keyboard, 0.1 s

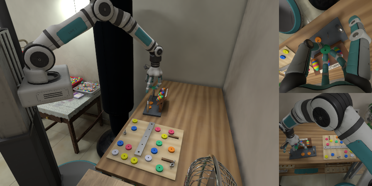R 106 475 1010, -1 100 -1, 97 0 -25, 24, tips 0 -20 146, 91 -30 144, 12 17 145, -11 16 146, -92 -30 144. Camera 612, 0 46 89, 100 -1 0

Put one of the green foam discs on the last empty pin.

> a1 f2 w6 x15 index 1 0 -1
